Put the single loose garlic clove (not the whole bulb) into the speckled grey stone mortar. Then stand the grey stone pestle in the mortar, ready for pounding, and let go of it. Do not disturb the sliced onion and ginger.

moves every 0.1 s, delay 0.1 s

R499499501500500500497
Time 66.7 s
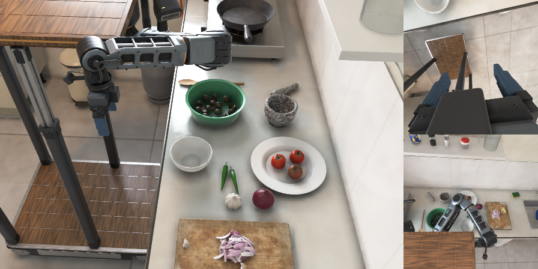C546 R434696451501600500496500400094e510659491

R505503494
R514509484500500500492
R523515474e507506507
R528519468500500500488e507501510
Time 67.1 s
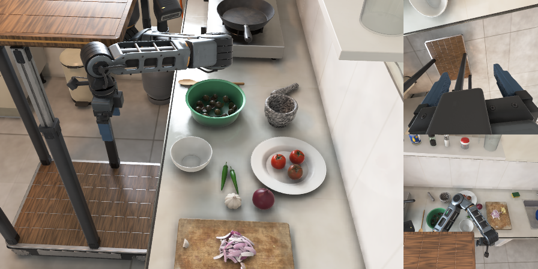C546 R438699446500600500496500400093e511661491

R532521466
R533522464499501500496
R533522464
R532522464499501499495
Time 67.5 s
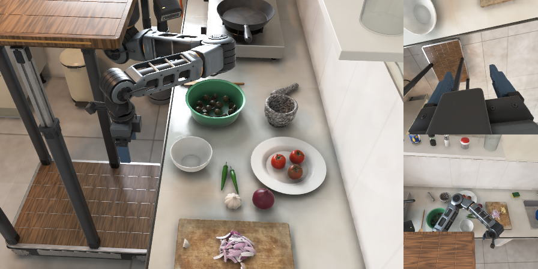C546 R452708431500600500495500400078e514665493

R532522465
R532522465500500500496
R532523465
R531524464499500500496
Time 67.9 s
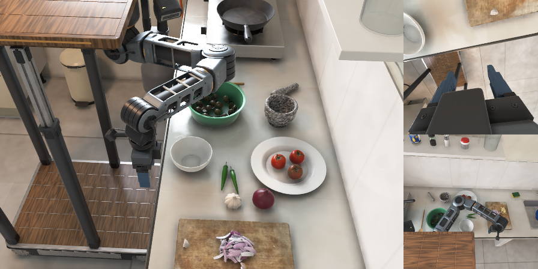C546 R466718417500600501495501400069e514672491

R531525465
R530526466499501499495
R529529467
R527531469499501499496
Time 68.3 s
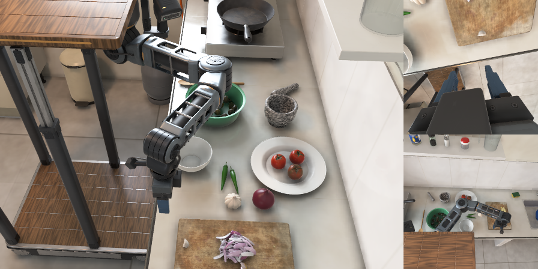C546 R480730402500600501494501400060e512679486

R524533473
R520534477
R514533484
R507529491
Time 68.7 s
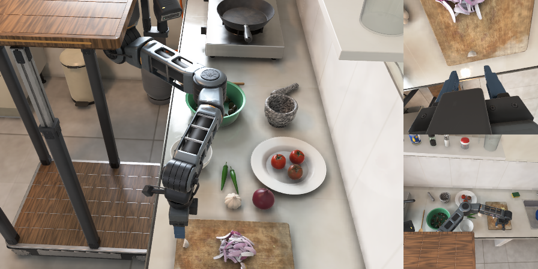C546 R490744391500600500493500400056e508686479

R502519496
R500508499499500500497
R499500500500500500497
R499498501
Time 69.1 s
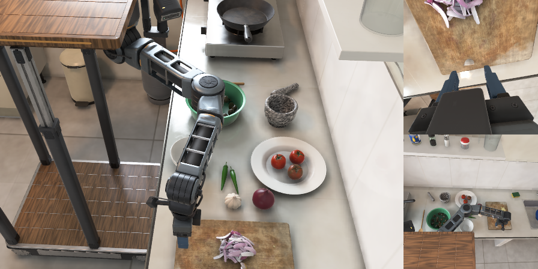C546 R491752390500600500493500400056e506691478

hold
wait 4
R499497501
R498496502
hold
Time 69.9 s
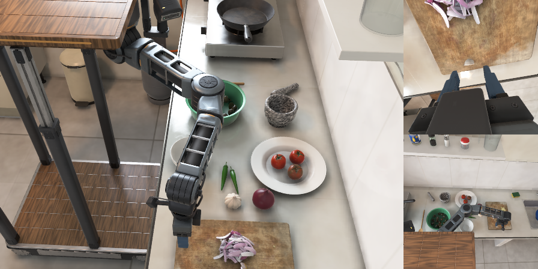C546 R491752390500600500493500400053e506691478

hold
hold
R501511501499504500497
R502524502499507500496
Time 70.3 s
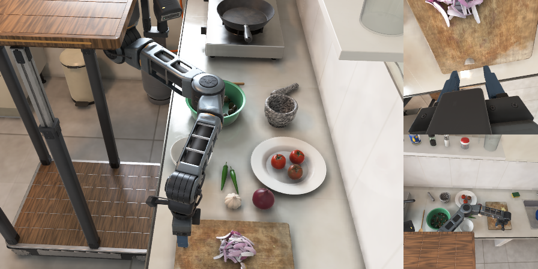C546 R491751390500600500493500400053e506691478

R502528503
R501523502500502500500
R500517501
R499512501
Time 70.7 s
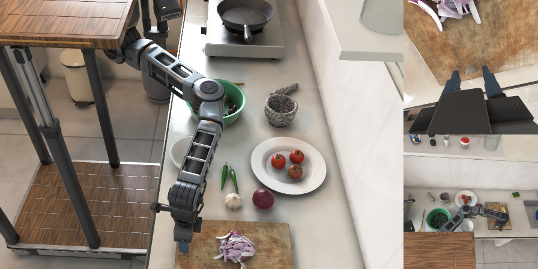C546 R492763390500600500487500401049e507697479

R499505501
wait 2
R499498501500500500497
R499498501500500500496
hold
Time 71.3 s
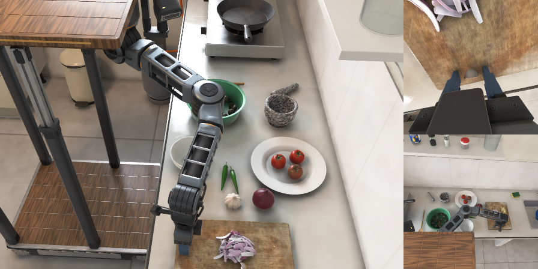C546 R492765391500600500487500401049e506699479

hold
R499498500500500499497
hold
R500498501499500500497
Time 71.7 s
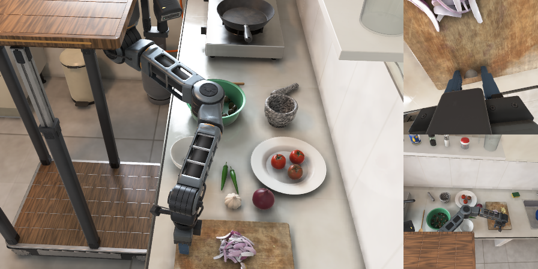C546 R492765390500600500487500401043e506699478

R500498501
R499498501500500500497
hold
R500498501500500500497
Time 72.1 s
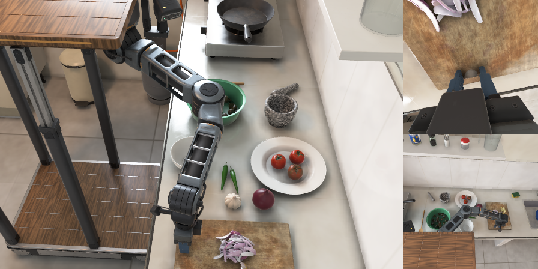C546 R492765391500600500486500401037e506699479

hold
R499498501500500500497
hold
R499498501500500500497
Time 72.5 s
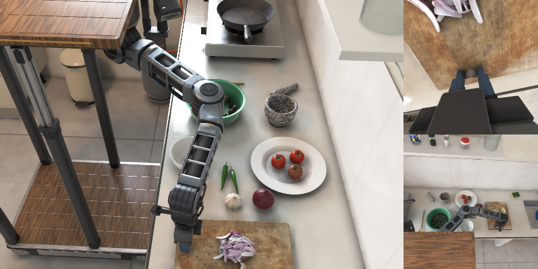C546 R492765391500600500486500401031e506699479

hold
hold
hold
hold
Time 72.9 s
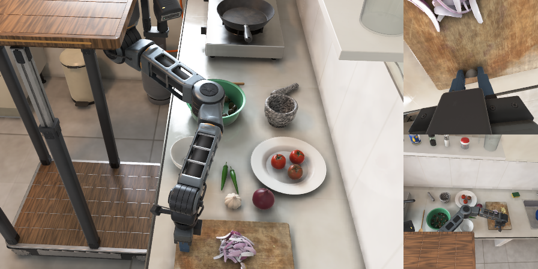C546 R492765391500600500487500401029e506699479

R499497500
R499491500e500496501
R499483501e500489500
R499476501e500481501
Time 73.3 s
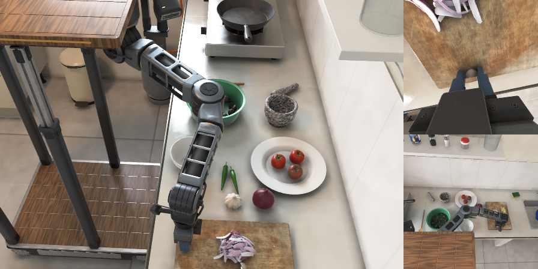C546 R492763390500600500487500401029e506698479

R499472501e500475500
R499472501e500475500
R500474501e500476500
R500476501e500477500
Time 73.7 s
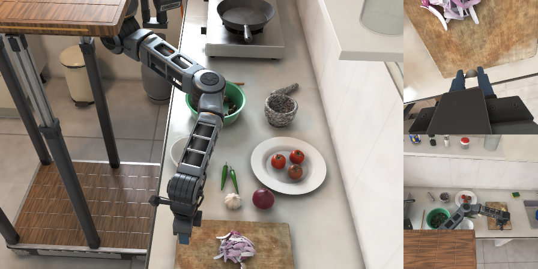C546 R492753391500600500486500401029e506689479

R499475501e500477500
R499475501e500477500
R499475501e500477500
R499478501e500478500
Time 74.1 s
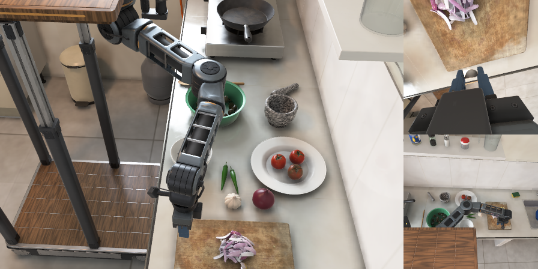C546 R492743391500600500487500401029e506679479

R499484501e500483500
hold
Re500498500
hold
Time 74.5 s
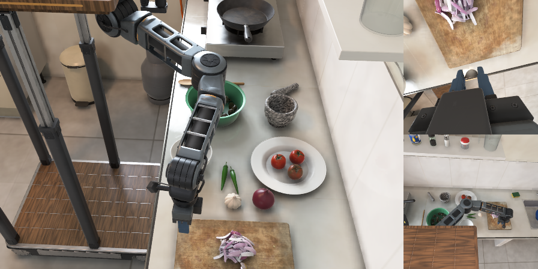C546 R492738391500600500487500401029e506672479

hold
hold
R508496515500499500500
R518496530500498500500
R527496542500497500500
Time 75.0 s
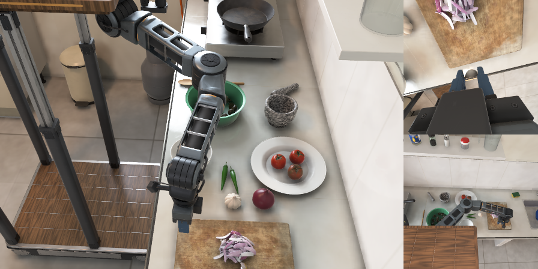C546 R493738392500600500487500401029e508672480

R528496546500496500500
R530496549500496500500
R531496549500496500500
R531496549500496500500e521502549
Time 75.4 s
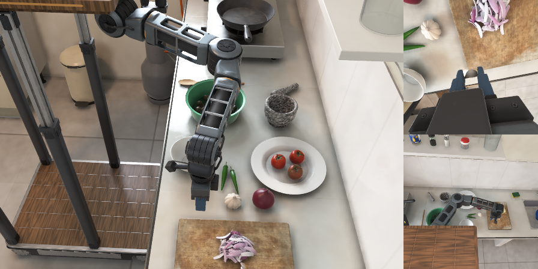C546 R505737411500600499492499400029e520671499

R531496549500496500500
R530497549501497500500
R530497549501497500500
R530496549501496500500
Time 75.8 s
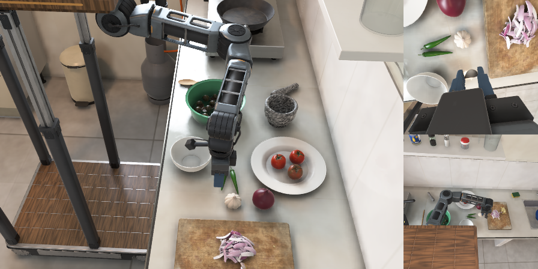C546 R518737431500600499497499400029e528671520

R531496549500496500500
R530496548500496500500
R530496548500496500500
R530496548501496500500e499500546
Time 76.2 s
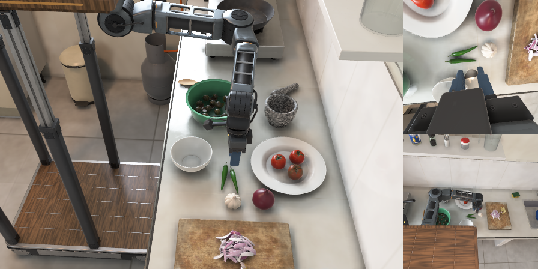C546 R531736452500600499503499400029e531669541

R530497548501497500500
R531497548500497500500
R531497549500496500500
R530496549500496500500
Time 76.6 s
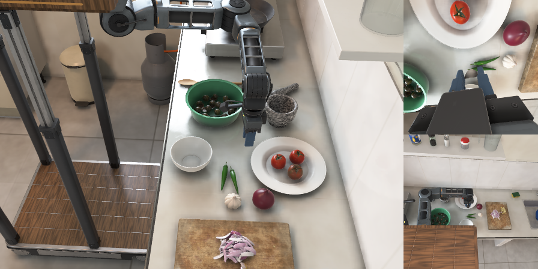C546 R544735472500600499508499400029e530669561

R530496548500496500500
R531496548501496500500
R531497548501496500500
R530497548500497499500
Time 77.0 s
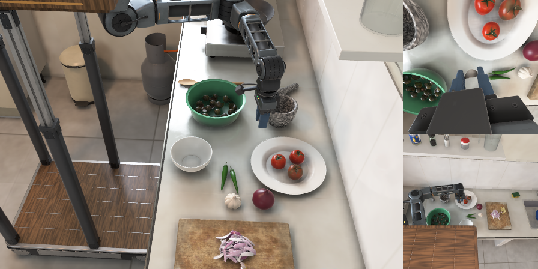C546 R556734493500600499514499401029e526667577

R530497548500497499500e488510528
R530498548500496500500e487526524
R530501547500496500500e488529519
R527505543501496500500e489521515
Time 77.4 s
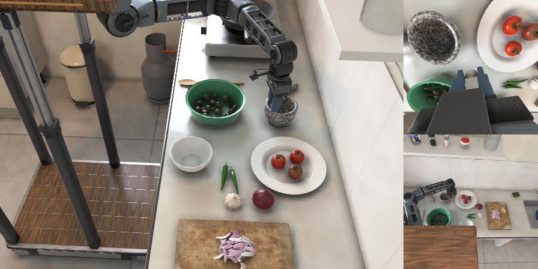C546 R569734513500600499519499402029e521672589

R523509537501497500500e492518509
R517515527501498499500
R510518517501498499500
R504511508
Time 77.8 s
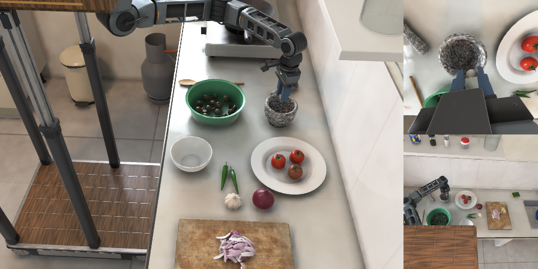C546 R579738529500600499523500403029e517680593

R501503502
hold
hold
hold
hold
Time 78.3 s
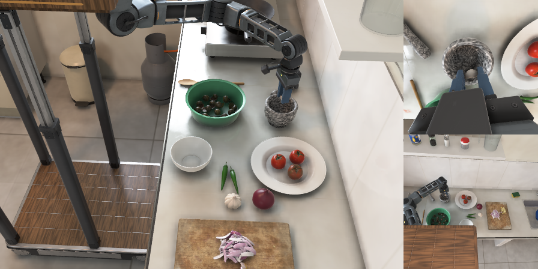C546 R581741531500600500524500403029e517681594

R499498498
hold
R499499498
hold
hold
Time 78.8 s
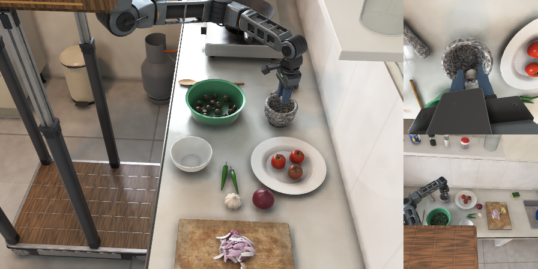C546 R581741531500600500524500403029e517681593

R497513503
R495529505
R495538505
R497536502
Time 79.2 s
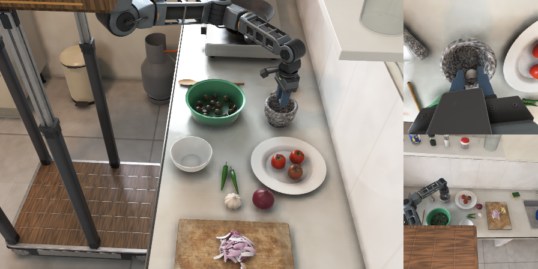C546 R580750532500600500524500403029e515686594

R498531501
R498525500
R499517499
R499513499500500500506
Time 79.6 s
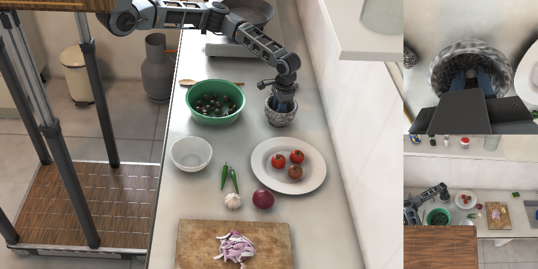C546 R579761533500600500524500403029e514691593

Re498508498
R499500500
R499498500
hold
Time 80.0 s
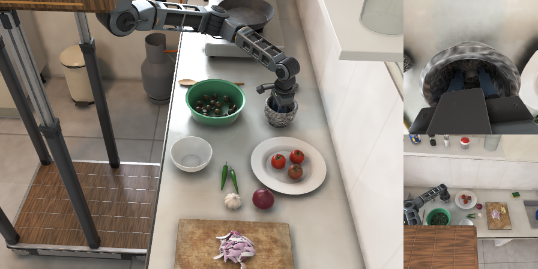C546 R579765533500600500524500403035e514694592

hold
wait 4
R499483500
R500467501500500500503
R500454501500499500500
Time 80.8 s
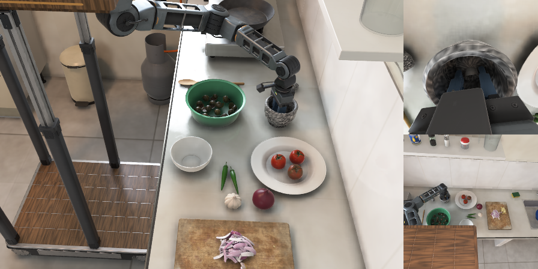C546 R579761533500600500524500403035e514693593

R501450503500498500509
R506453515500496501500
R512462528499494502513e497488510
R516478540499492502500e494500510
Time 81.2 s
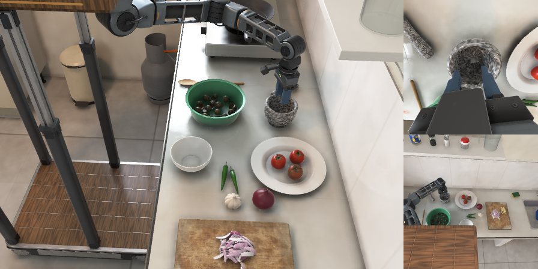C546 R581743537500600500528500404049e515682596

R518491545499492502506e494505508
R520497548500493501500e495504506
R520498548500493501506e497504503
R520500547500493501500
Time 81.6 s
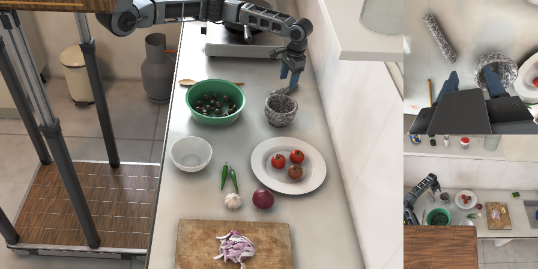C546 R589739556497600498538499408061e513683600

R520503547500493501507
R520509546500493501500
R518517542500493501505
R513526531500493501500
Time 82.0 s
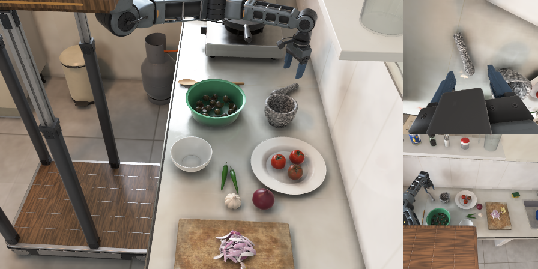C546 R598742576495600497548499412074e513682599

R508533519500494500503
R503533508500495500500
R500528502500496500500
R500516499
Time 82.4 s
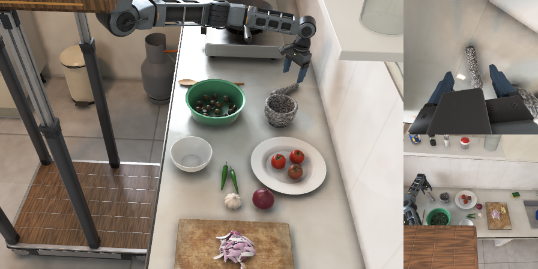C546 R601755584494600495555499417078e515686594

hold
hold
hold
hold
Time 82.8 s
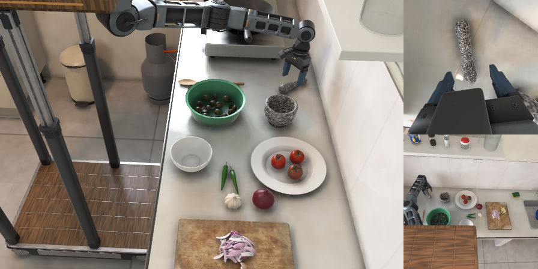C546 R601758583494600495556499417078e516688592

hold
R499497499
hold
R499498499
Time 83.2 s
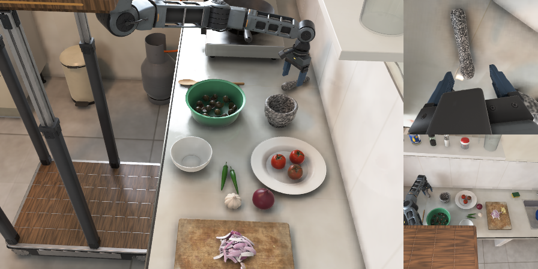C546 R601758583494600495556499417078e516688592

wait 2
R509499507504501494500
R519499515508503488500
R523501519510503485500
R523503518510503485500
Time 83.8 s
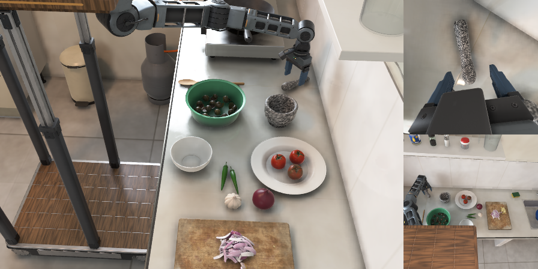C546 R605759587502600501554500416078e515688594

R520511516507503489500
R517517513504502493500
R511521508502501496500
R506519504
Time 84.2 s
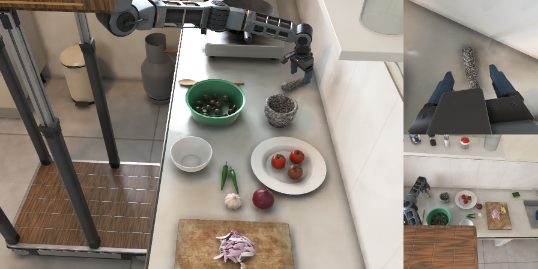C546 R614763594518598511551500414078e515689592

R502515501
R501510500
R500505500
hold
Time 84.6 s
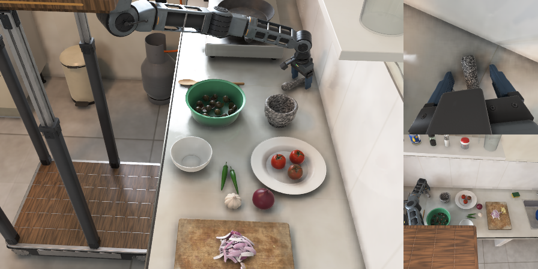C546 R616771595519597511551500414078e517692586

hold
hold
R499499500500500500494
hold
hold
